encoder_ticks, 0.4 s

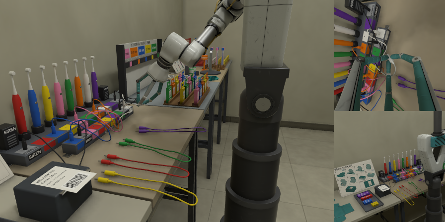R joints 66 77 -115 137 8 -66 -75, 458 -326 86, 56 -13 -82, -78 24 -57, 9, tips 0 -9 198, 10 5 199, -11 3 199. Torso joints 436. Base. Camera 45 644 391, 28 -91 -31, -96 -29 -1
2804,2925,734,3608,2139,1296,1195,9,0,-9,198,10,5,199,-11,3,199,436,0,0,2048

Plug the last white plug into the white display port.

2826,2874,697,3523,2071,1406,1131,0,0,-8,197,4,2,197,-4,2,197,436,0,0,2048
